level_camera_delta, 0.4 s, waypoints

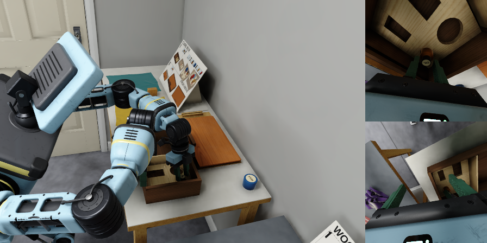R -81 734 737, 1 100 0, -10 0 100, 110. L 61 851 834, 14 98 -14, 70 0 71, 34. Base. Camera 920, 4 58 82, 100 -7 0

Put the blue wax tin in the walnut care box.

R564516443501501484489 L501448500499500500500 B500500500
